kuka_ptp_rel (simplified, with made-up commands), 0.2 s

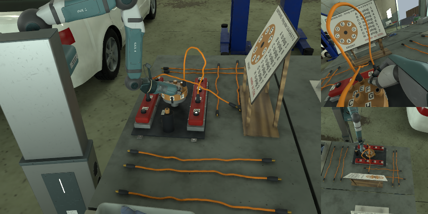R joints 77 74 115 -72 74, 213 -513 977, 71 -50 -50, -61 -79 -7, 0, tips 17 42 124, 17 51 125, 6 43 72. Torso joints 890. Base. Camera -979 -455 1660, 84 2 -55, -2 -100 -7

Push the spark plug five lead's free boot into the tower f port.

SET_thumb({thumb_x -1.7, thumb_y -9.6, thumb_z 4.5})
SET_index({index_x -2.3, index_y 9.4, index_z 5.9})
SET_middle({middle_x 0.0, middle_y 0.0, middle_z -1.2})
